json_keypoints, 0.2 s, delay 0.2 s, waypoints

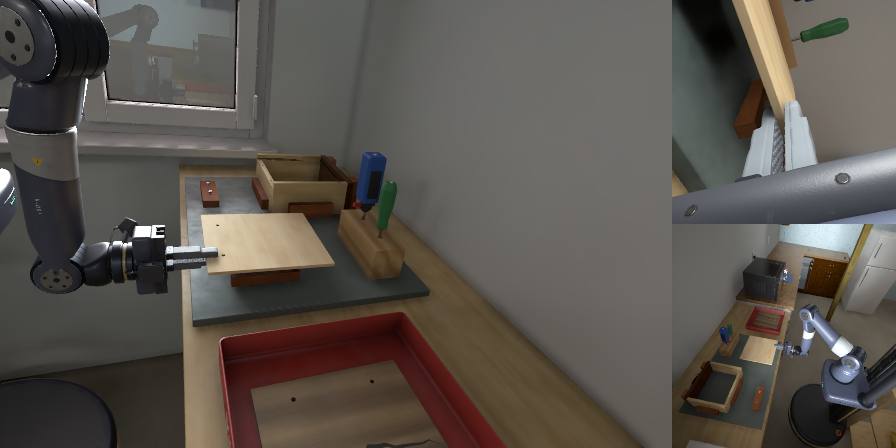R 534 -151 69, 100 1 -1, 1 1 100, 6. Base. Camera 502 -755 454, 36 82 -44, 93 -34 14
{"arm": {"points": [414.5, -152.0, 69.8, 534.4, -150.9, 56.2, 534.6, -150.6, 81.7]}, "base": [0.0, 0.0, 0.000]}

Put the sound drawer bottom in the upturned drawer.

{"arm": {"points": [426.8, -126.1, 105.5, 546.8, -124.9, 96.1, 546.7, -124.7, 116.1]}, "base": [-0.7, 0.1, 0.000]}
